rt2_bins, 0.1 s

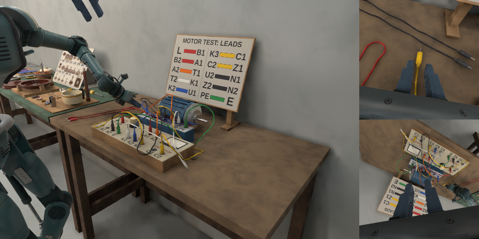R 426 -195 469, 35 34 -87, -93 19 -31, 20. L 481 373 54, 60 47 -65, 61 -79 -1, 20. Base. Camera 556 -858 456, 11 92 -37, 99 -11 0

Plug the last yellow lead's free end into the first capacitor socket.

0 128 128 128 128 128 128 208 131 130 128 128 128 128 208 128 128 128
